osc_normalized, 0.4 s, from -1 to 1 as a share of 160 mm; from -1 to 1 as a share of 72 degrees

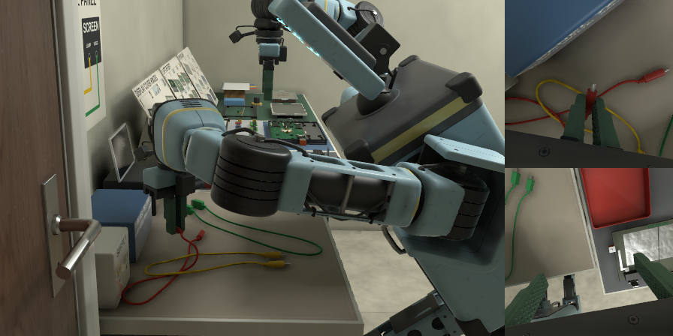R 355 -320 1069, 0 0 -100, 0 -100 0, 110. L 541 72 866, 0 0 -100, -75 -67 0, 10. Base. Camera 414 1058 1289, -2 -96 -29, -100 1 2

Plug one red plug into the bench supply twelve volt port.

[0.000, 0.000, 0.000, 0.000, 0.000, 0.000, -1.00, 0.058, 0.495, -0.021, 0.005, 0.003, 0.493, 0.99, 0.000, 0.000, 0.000]
